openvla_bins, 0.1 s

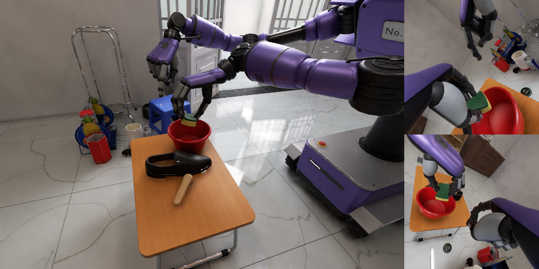R -185 -260 1066, -5 84 54, -38 48 -79, 0, tips 57 137 165, 50 192 212, 9 70 112, -17 66 103, -39 66 95. L -63 -94 901, -28 90 34, 96 25 15, 44, tips 26 -45 218, 37 -116 220, 7 -115 219, -22 -110 213, -48 -113 191. Camera 902, 3 -82 -58

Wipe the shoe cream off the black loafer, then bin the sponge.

128 128 128 128 128 128 0 128 128 128 128 128 128 128 128 128 128 128 128 128 128 128 128 128 128 128 128 128 44 128 128 128 128 128 128 128 128 128 128 128 128 128 128 128
